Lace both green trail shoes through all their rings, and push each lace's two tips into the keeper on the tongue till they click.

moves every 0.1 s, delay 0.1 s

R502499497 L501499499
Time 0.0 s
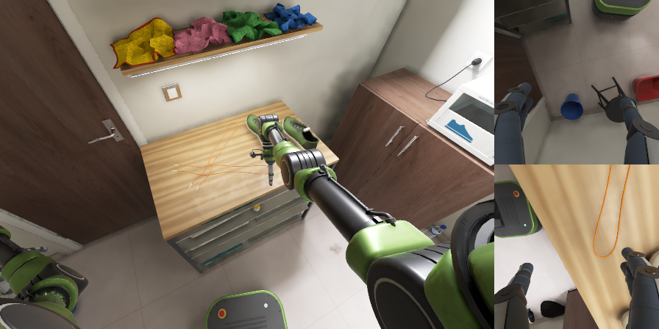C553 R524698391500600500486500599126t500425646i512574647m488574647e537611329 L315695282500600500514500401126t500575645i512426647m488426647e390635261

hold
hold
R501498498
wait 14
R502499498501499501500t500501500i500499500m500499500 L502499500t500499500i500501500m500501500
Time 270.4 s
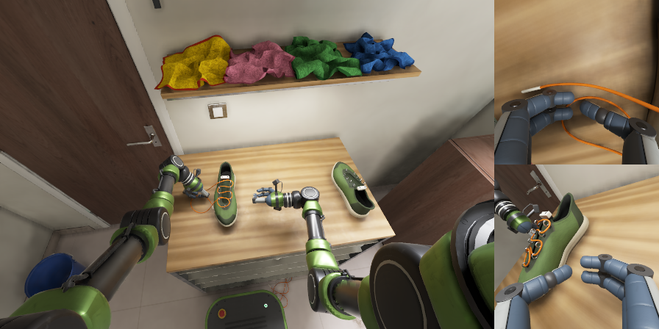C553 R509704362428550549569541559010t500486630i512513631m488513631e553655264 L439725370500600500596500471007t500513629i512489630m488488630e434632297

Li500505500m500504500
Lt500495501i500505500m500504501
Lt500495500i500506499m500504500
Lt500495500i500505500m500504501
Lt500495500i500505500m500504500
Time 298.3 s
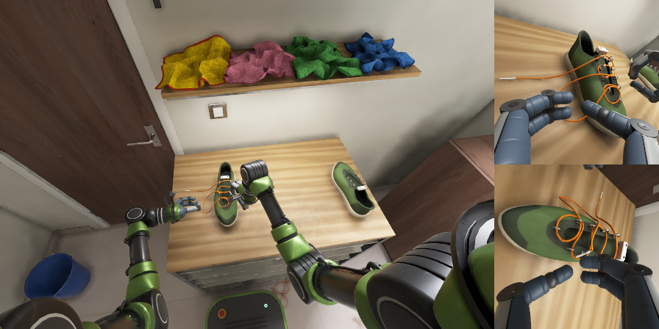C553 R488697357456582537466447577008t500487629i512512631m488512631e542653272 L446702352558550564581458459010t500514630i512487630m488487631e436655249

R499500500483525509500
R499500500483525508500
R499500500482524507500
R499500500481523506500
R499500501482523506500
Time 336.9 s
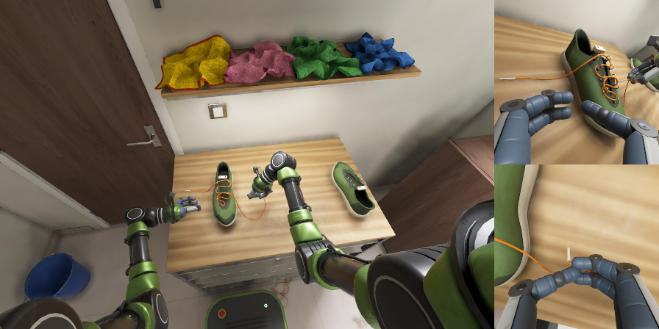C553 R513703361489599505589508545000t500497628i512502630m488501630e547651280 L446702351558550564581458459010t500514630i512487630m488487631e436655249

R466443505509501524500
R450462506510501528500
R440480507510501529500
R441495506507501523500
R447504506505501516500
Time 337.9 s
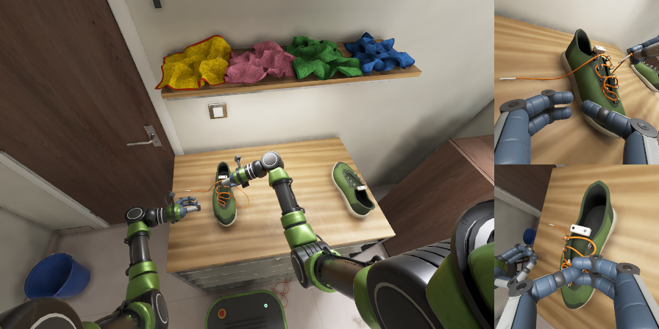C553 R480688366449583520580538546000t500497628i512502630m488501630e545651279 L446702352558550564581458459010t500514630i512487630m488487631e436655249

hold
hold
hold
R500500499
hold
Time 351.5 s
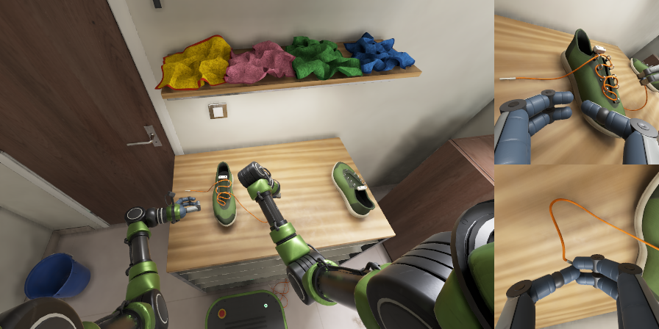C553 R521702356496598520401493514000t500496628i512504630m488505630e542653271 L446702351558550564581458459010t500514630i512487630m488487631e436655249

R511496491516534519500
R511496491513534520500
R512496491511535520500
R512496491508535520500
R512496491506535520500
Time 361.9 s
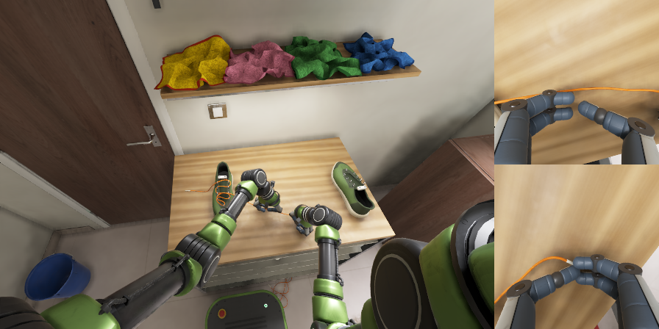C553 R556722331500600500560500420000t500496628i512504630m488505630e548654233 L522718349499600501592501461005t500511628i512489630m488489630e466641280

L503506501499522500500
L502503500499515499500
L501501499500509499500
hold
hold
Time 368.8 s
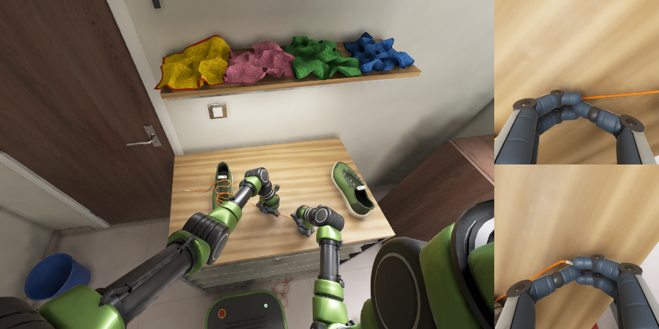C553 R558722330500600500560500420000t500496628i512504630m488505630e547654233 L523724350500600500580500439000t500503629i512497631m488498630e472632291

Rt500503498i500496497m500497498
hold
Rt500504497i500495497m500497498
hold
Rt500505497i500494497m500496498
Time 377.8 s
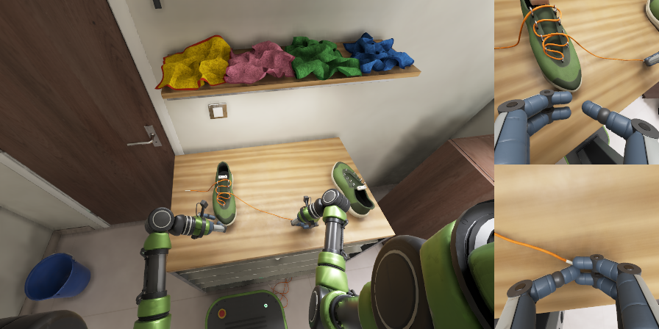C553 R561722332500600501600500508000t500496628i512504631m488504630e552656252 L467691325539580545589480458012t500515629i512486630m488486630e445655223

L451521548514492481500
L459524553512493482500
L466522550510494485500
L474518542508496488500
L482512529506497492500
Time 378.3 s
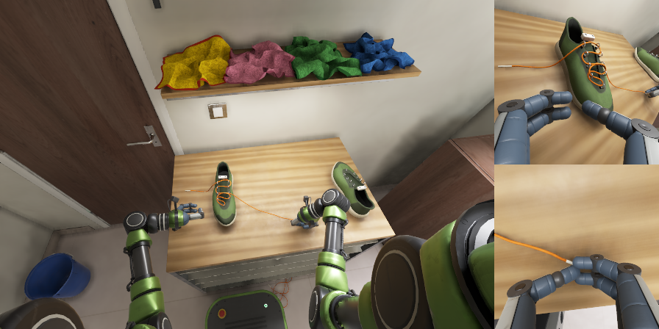C553 R561722332500600500600500508000t500496628i512504631m488504630e552656252 L448698344553557563585463462012t500515629i512486630m488486630e441656239

L491507516
L496503506
hold
hold
L500499499
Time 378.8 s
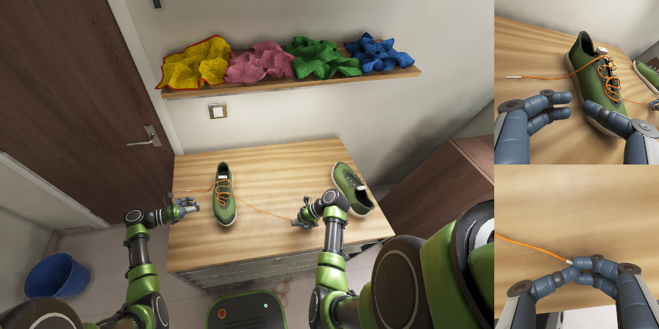C553 R561722332500600500600500508000t500496628i512504631m488504630e552656251 L444702351556550567583459462012t500515629i512486630m488486630e436655248

hold
hold
hold
L501499499
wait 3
R500492494503495498500
R500484488507488495500
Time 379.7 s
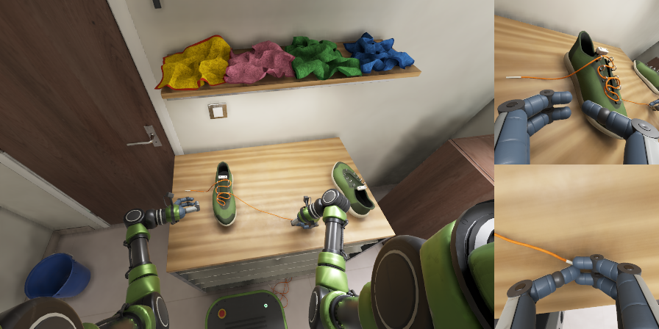C553 R561722332500600501600500508000t500496628i512504631m488504630e552656251 L444701351555550567583459462012t500515629i512486630m488486630e436655248

R500473479511480491500
R500466474515475488500
R500466474514476487500
R499471479512478489500
R497482491507480492500
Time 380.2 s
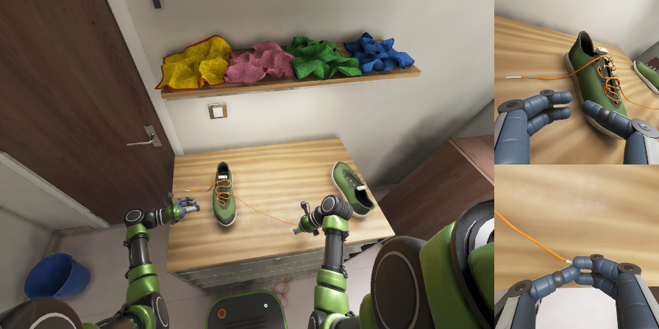C553 R562711324511598519593483534000t500496628i512504631m488504630e548655239 L444701351555550567583459462012t500515629i512486630m488486630e436655248

R492493502504478494500
R486502514504470494500 L501500500
R480506521506462492500
R475508526507454490500
R471508529507449487500
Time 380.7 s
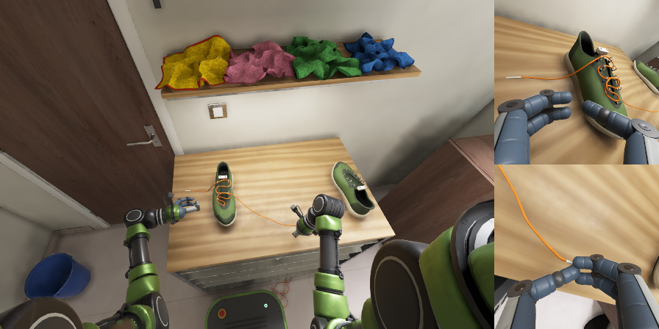C553 R557710328511594532570470565000t500496628i512504631m488504630e549655236 L444702352555550567583459462012t500515629i512486630m488486630e436655248

R469509531506447485500
R469509533505446484500
R469509534502446484500
R468509534499446484500
R467509535496446484500
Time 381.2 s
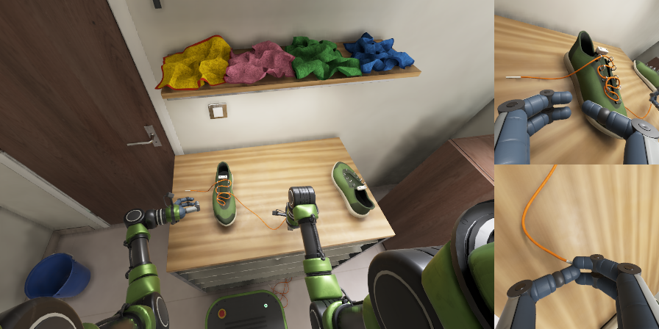C553 R545713342502590543501457590000t500496628i512504631m488504630e552656246 L444702351555550567583459462012t500515629i512486630m488486630e436655248

R467509536493447483500
R466508539488448483500
R464508542484450483500
R460508547481453485500
R458509551480457487500
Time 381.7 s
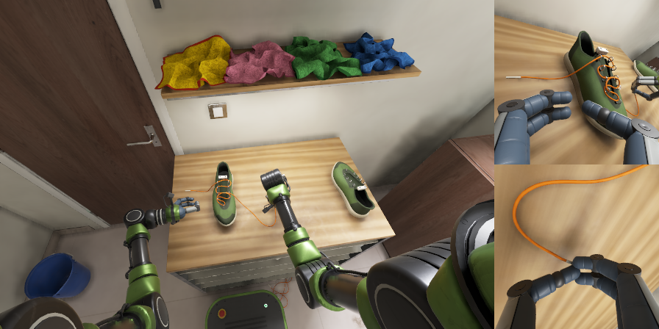C553 R531718358496596528431477569000t500496628i512504631m488504630e547654268 L444702351555550567583459462012t500515629i512486630m488486630e436655248

R459508550482463491500
R464509545486470495500
R473510533490480498500
R482511522493489500500
R491508511496496500500
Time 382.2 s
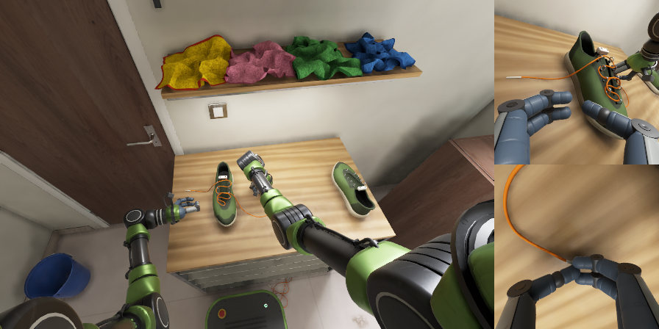C553 R516722375499600506406497535000t500496628i512504631m488504630e532639300 L445702351555550567583459462012t500515629i512486630m488486630e437655247

hold
hold
hold
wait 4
R502499498
hold
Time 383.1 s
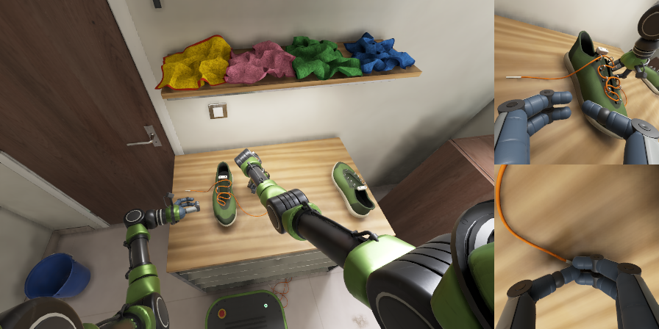C553 R514724378499600503406498533000t500496628i512504631m488504630e528632309 L444702351555550567583459462012t500515629i512486630m488486630e437655247

hold
hold
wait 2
Ri500497498
Rt500499500i500500499m500501500
Rt500494501i500506500m500506501
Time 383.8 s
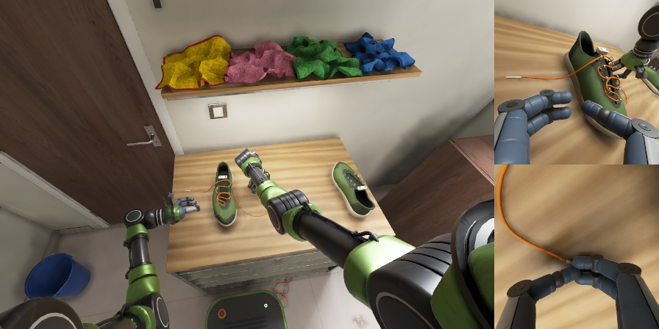C553 R515724378499600503406498533000t500496628i512504631m488504630e529632308 L444702351555550567583459462012t500515629i512486630m488486630e437655247

Rt500489501i500510500m500510501
Rt500490501i500510500
Ri500506500m500506500
hold
hold
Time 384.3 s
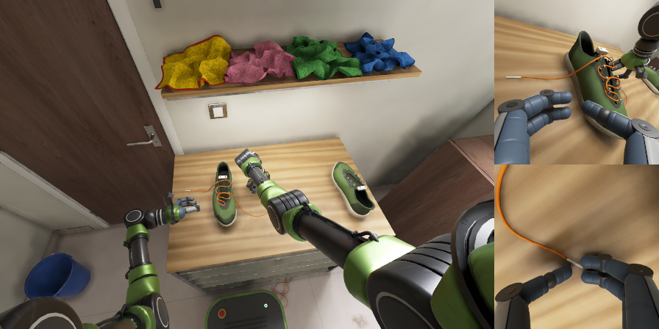C553 R515724378499600503406498533011t500485629i512514631m488513631e529632308 L444702351555550567583459462012t500515629i512486630m488486630e437655247

hold
hold
hold
R501493498501500500500
R501487497503501501500
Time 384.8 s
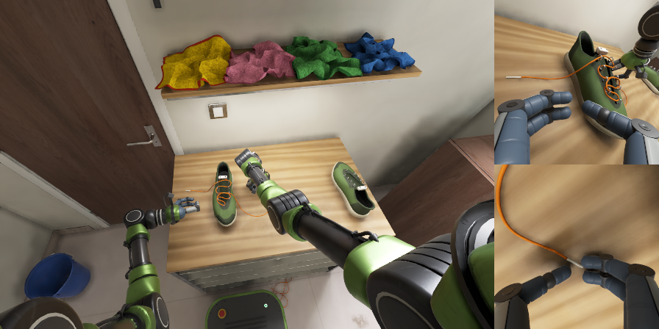C553 R515724378499600503406498533013t500484630i512514631m488514630e529632308 L444702351555550567583459462012t500515629i512486630m488486630e437655247

R502483493505508502500
R503483488507518503500
R505487480510531506500
R507491473513542510500
R509495469514550515500
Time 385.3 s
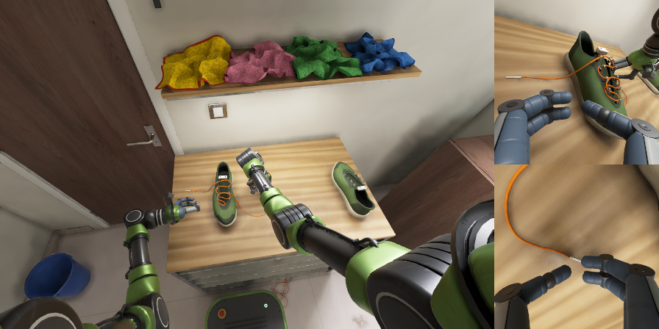C553 R515719375497599511412492548013t500484630i512514631m488515630e533640299 L444702351555550567583459462012t500515629i512486630m488486630e437655247

R510495468513555519500
R509495470509557520500
R508495474503559521500
R507495478495560519500
R506495483489560518500
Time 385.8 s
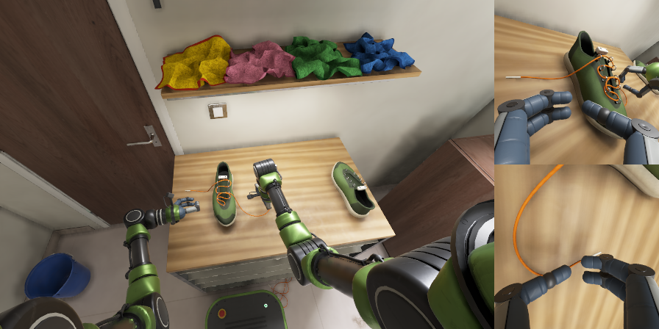C553 R518717364490594532473466590013t500484630i512514631m488515630e543651279 L444701351555550567583459462012t500515629i512486630m488486630e436655247

R505495488481559515500
R505496491476558512500
R505495494473558509500
R504495496474559506500
R503494499479560503500
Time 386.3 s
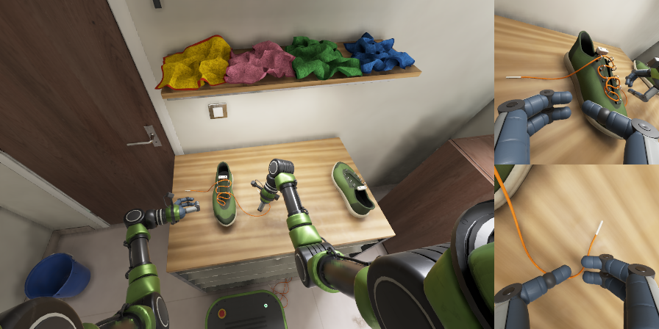C553 R520715359493598516555490583013t500484630i512514631m488515630e547651279 L444702351555550567583459462012t500515629i512486630m488486630e436655247

R502495501485562500500
R502494505491563498500
R501495508495563497500
R500495512498560498500
R500495513500556498500
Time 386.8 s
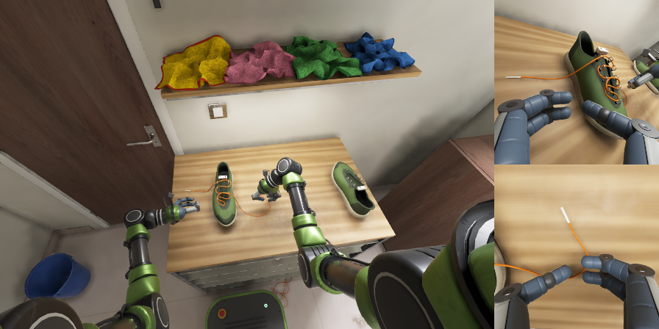C553 R521713360498600499599502512013t500484630i512514631m488515630e549652277 L444702351555550567583459462012t500515629i512486630m488486630e436655247

R500496512501546498500
R500497509502535499500
R500498506502522499500
hold
R500499500
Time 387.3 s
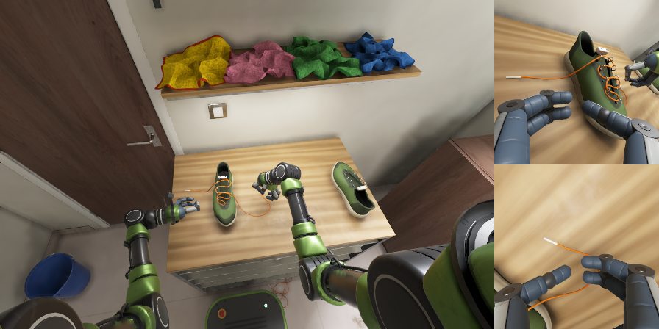C553 R521712365500600500588500453013t500484630i512514631m488515630e549654271 L444702351555550567583459462012t500515629i512486630m488486630e436655247

hold
hold
hold
R497507502500501500500t500501499i500499499m500499499
R494515506500503500500t500505497i500496498m500497498
R491523509500504500500t500502499i500498499m500499500
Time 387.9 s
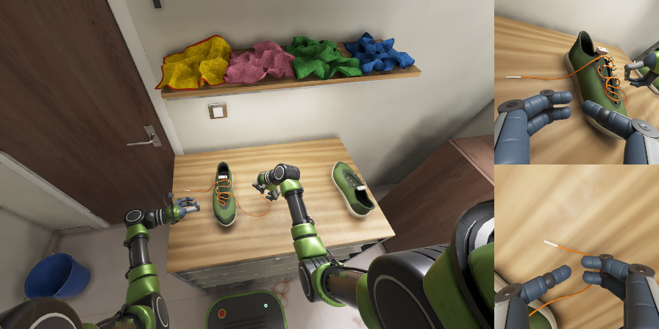C553 R521713365500600500586500449013t500485629i512514631m488514630e549654271 L444702351555550567583459462012t500515629i512486630m488486630e436655247

R490526510500504500500t500505498i500496499m500496499
R492523507t500508496i500494497m500494498
R496518504t500500501i500500501m500500501
R499514501t500496503
R500512499
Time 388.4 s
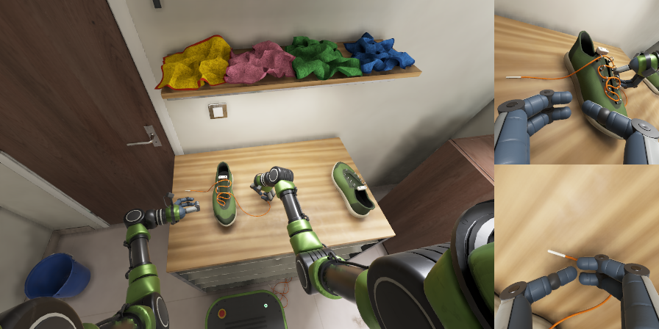C553 R518722369500600500584499446000t500492626i512509628m488509629e548653275 L444702351555550567583459462012t500515629i512486630m488486630e437655247

Rm500501501
R500504499
hold
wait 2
Rt500504501i500495500m500495500
hold
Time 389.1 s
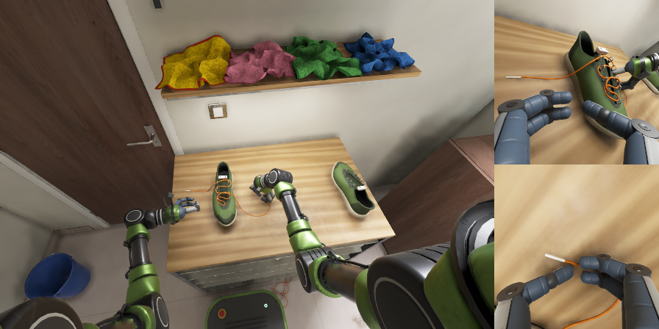C553 R517725369500600500584500446007t500488629i512511630m488512631e548652276 L444702351555550567583459462012t500515629i512486630m488486630e437655247

Rt500504501i500495500m500495500
Rt500504501i500496500m500495500
Rt500501499i500499499m500498499
Rt500505497i500496498m500496498
Rt500509494i500493496m500493496
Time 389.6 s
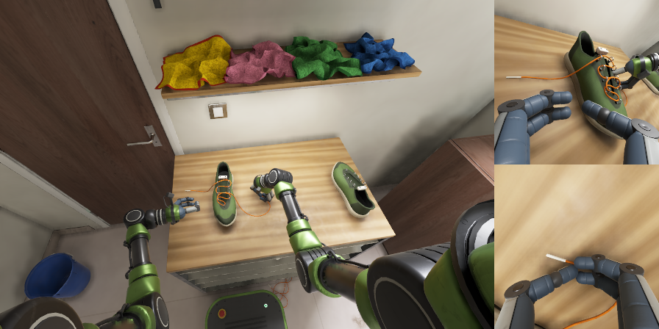C553 R517725369500600500584500446000t500493629i512505630m488505631e548652276 L444702351555550567583459462012t500515629i512486630m488486630e437655247

Rt500510493i500491495m500492495
Rt500508495i500493496m500493496
Rt500508495i500493496m500493496
hold
hold
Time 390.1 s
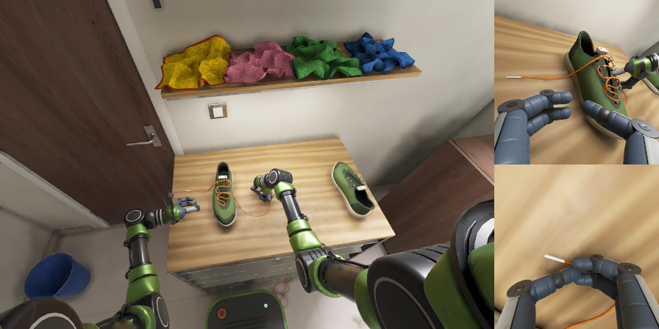C553 R518725369500600500584500446000t500497626i512503629m488502629e548652276 L444702351555550567583459462012t500515629i512486630m488486630e436655247

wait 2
R500497499
R500492499
R500483498501498501500
R500472498502495502500
R499458496503489504500
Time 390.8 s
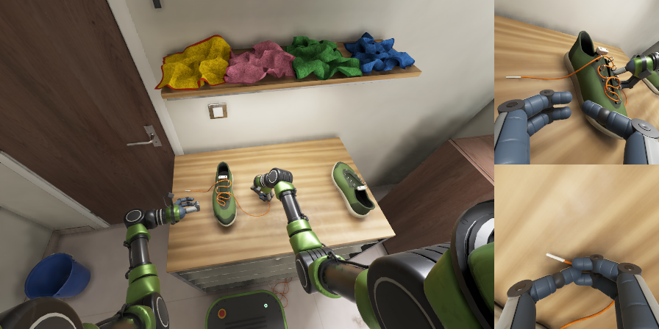C553 R517723369500600500584500446000t500497627i512503629m488502629e548653275 L444702351555550567583459462012t500515629i512486630m488486630e436655247

R498442494504483506500
R495430492506476508500
R491423491508471509500
R480429491511465510500
R467444491514460511500
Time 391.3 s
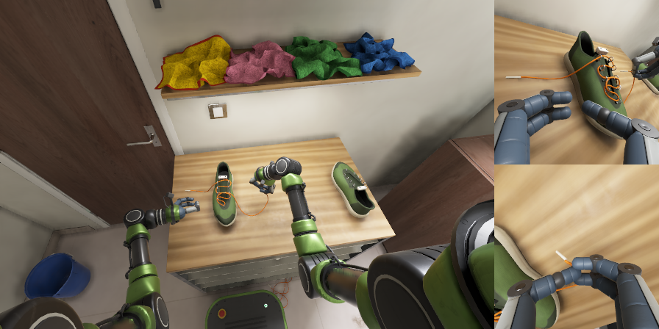C553 R516700367491599506594510468000t500497627i512503629m488502629e549653273 L444702351555550567583459462012t500515629i512486630m488486630e436655247

R453463492517457511500
R443480493520455510500
R439493495519460509500
R440501497516469507500
R446506500511480505500
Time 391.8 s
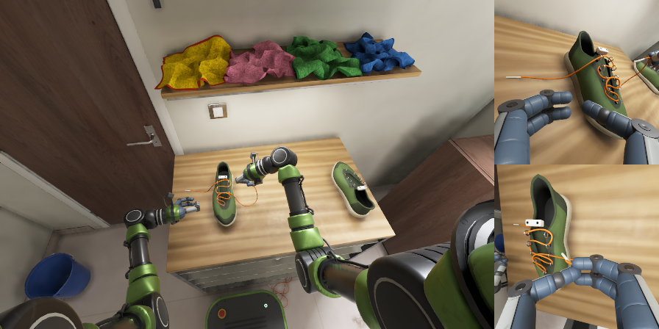C553 R497686365471594518593523529000t500497627i512503629m488502629e547652276 L444702351555550567583459462012t500515629i512486630m488486630e436655247

R455508501
R468507502
R482505501
hold
hold
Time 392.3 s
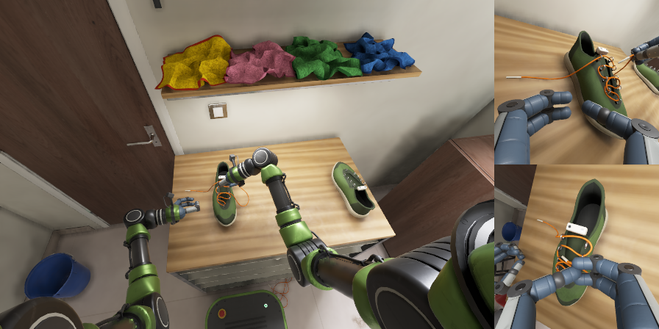C553 R480688366464591521585523547000t500497627i512503629m488502629e542651280 L444702351555550567583459462012t500515629i512486630m488486630e437655247

hold
hold
hold
hold
R501498499500500505500
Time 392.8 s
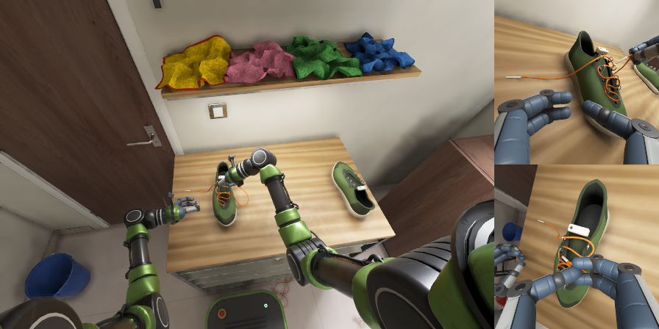C553 R479688366463591521585523547000t500497627i512503629m488502629e542651280 L444702351555550567583459462012t500515629i512486630m488486630e437655247

R502498499499500509500
R502498499499500513500
R502498500499500514500
R502498499499500511500
hold
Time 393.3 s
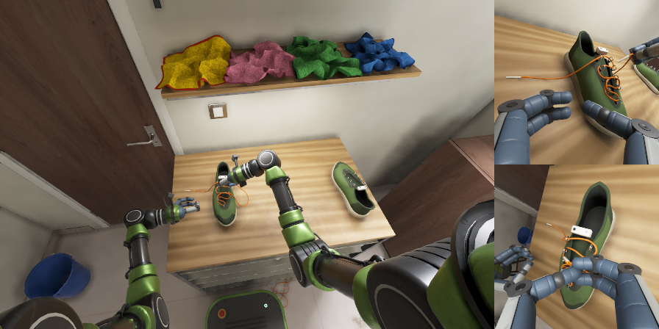C553 R479688366451585520581535546000t500497627i512503629m488502629e544651280 L444702351555550567583459462012t500515629i512486630m488486630e437655247

hold
hold
R500500499
hold
R499501501501500498500
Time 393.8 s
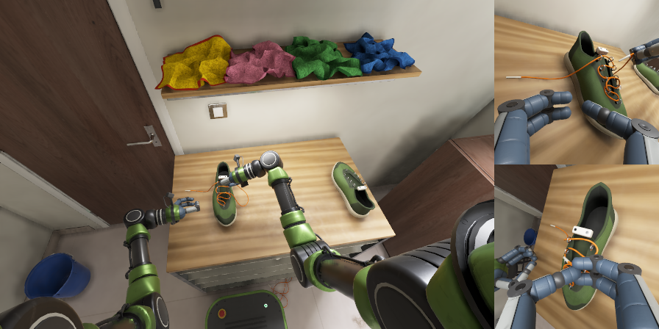C553 R479688366448583520580538546000t500497627i512503629m488502629e545651279 L444702351555550567583459462012t500515629i512486630m488486630e437655247

R497504504501499494500
R496508505501499493500
R497511504
R497511502501499497500
R496510499
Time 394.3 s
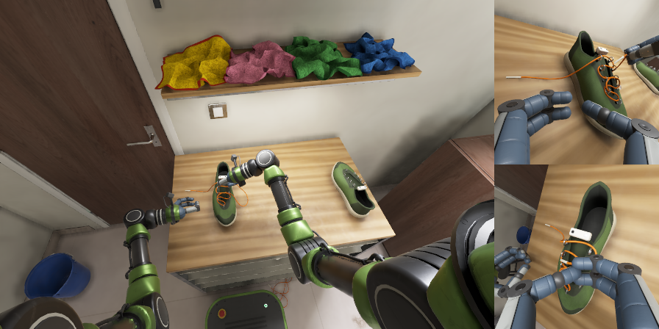C553 R478691368454586520582533547000t500497627i512503629m488502629e543650281 L444702351555550567583459462012t500515629i512486630m488486630e437655247

R495507498
hold
hold
hold
hold
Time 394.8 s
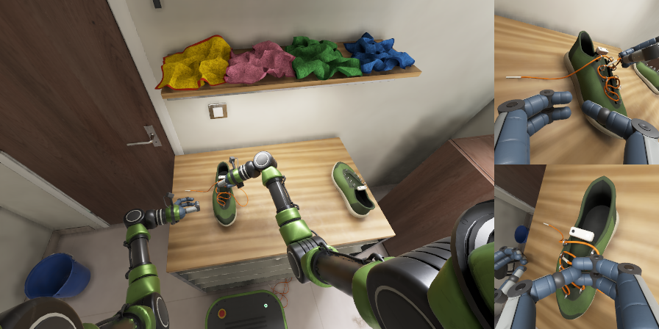C553 R477693367454586520582532548000t500497627i512503629m488502629e542650282 L444702351555550567583459462012t500515629i512486630m488486630e437655247

R499502500
R497505500
R496506500
R495506499
R495505499
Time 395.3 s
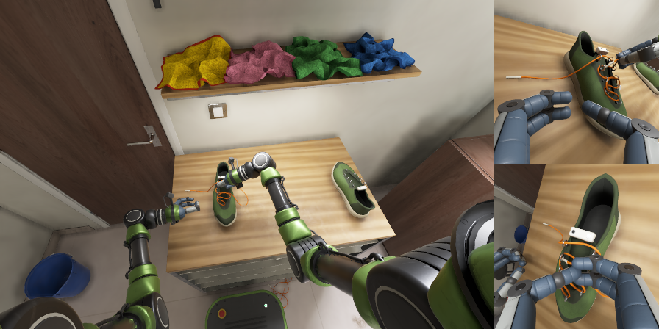C553 R475695368454587520582532548000t500497627i512503629m488502629e542650282 L444702351555550567583459462012t500515629i512486630m488486630e437655247

R495504498
hold
R498501498
hold
hold
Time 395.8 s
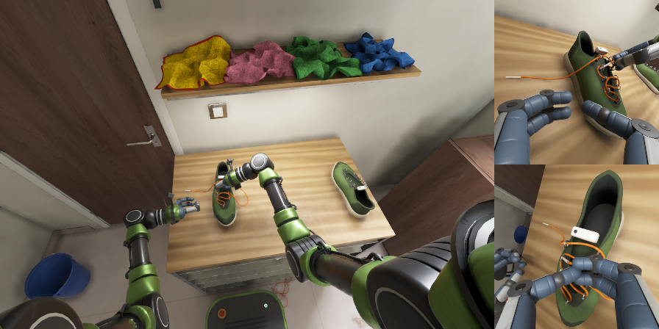C553 R474696368454586521582532548000t500497627i512503629m488502629e541650283 L444702351555550567583459462012t500515629i512486630m488486630e436655247

hold
R500501499
hold
hold
hold
hold
